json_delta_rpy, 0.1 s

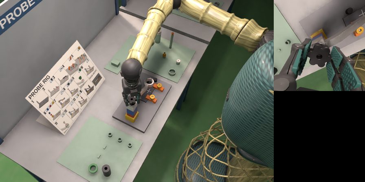R 622 87 203, 0 1 -100, -84 -54 -1, 44. Base. Camera 401 727 1281, 16 -53 -83, -95 -31 1

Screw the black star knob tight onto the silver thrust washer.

{"arm": {"rotation": {"roll": -0.3, "pitch": 0.1, "yaw": -11.1}, "grip": 0.28}}
